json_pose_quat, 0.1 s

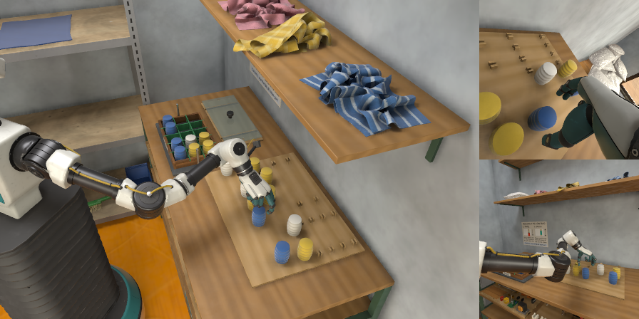R 326 -768 113, 0 0 -100, -27 -96 0, 77, tips 15 1 125, 23 93 126, 6 93 125, -10 40 66, -22 39 59. Base. Camera -552 -1086 1116, 69 31 -65, 41 -91 0
{"arm": {"position": [0.326, -0.768, 0.113], "rotation": [0.000, 0.990, -0.139, -0.002], "gripper": 0.077, "thumb": [0.015, 0.001, 0.125], "index": [0.023, 0.093, 0.126], "middle": [0.006, 0.093, 0.125], "ring": [-0.010, 0.040, 0.066], "little": [-0.022, 0.039, 0.059]}, "base": [0.000, 0.000, 0.000]}

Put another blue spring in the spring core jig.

{"arm": {"position": [0.325, -0.768, 0.091], "gripper": 0.069, "thumb": [0.015, 0.005, 0.125], "index": [0.023, 0.090, 0.126], "middle": [0.006, 0.088, 0.125], "little": [-0.021, 0.039, 0.059]}, "base": [0.000, 0.000, 0.001]}
